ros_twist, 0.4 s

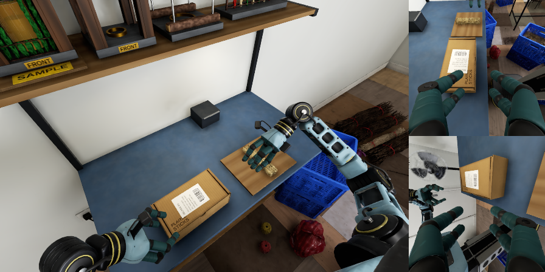R 413 -240 199, -2 81 -59, 1 -59 -81, 46, tips 18 -31 131, 19 31 131, -19 31 131, -19 -31 131. L 394 100 203, 4 -70 -71, -100 -2 -4, 46, tips 19 31 131, 19 -31 131, -19 -31 131, -19 31 132. Base. Camera 202 112 743, 55 -40 -74, -58 -81 0

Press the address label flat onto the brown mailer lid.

finished: true
